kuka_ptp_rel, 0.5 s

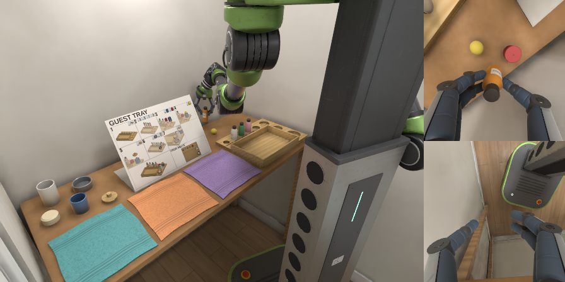R joints 9 -52 133 -38 -65 -108, 168 -297 -13, 0 0 -100, -34 94 0, 55, tips 0 -37 146, 12 36 147, -12 36 147. L joints -15 42 60 -39 -93 -105, 711 122 114, 0 0 -100, 43 90 0, 23, tips 0 19 145, 12 -22 146, -12 -20 146. Torso joints 638. Base. Camera -519 574 677, 81 -32 -50, -38 -93 -2

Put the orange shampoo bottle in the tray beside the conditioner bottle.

R: PTP_REL {A1 -0.01, A2 0.08, A3 -0.04, A4 0.01, A5 -0.06, A6 -0.04}
L: PTP_REL {A1 -1.79, A2 -12.97, A3 22.54, A4 3.97, A5 -0.38, A6 -15.87}
L: GRIP(8.7)
